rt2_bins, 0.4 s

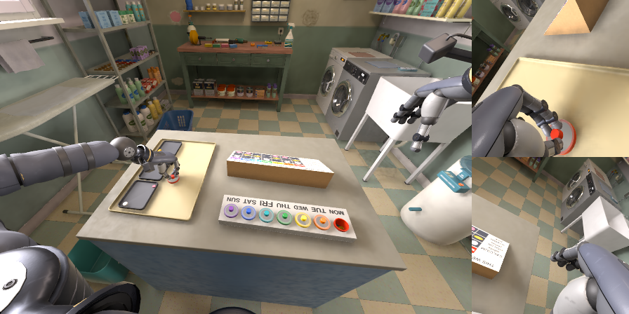R 567 -222 339, 0 0 -100, 100 0 0, 96, tips 15 -12 123, 21 106 124, 4 106 125, -13 107 122, -28 104 102. L 485 435 28, 0 0 -100, -93 37 0, 8, tips 14 -33 125, 24 -56 126, 6 -56 125, -10 -40 63, -21 -39 57. Base. Head 20 42. Camera 128 28 557, 70 25 -67, 34 -94 0

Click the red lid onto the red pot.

0 128 128 128 128 128 128 0 128 128 128 128 128 128 128 128 128 128 128 128 128 128 128 128 128 132 128 128 128 255 128 128 128 128 128 128 128 128 128 128 128 125 128 127 126 128 128 128 128 128
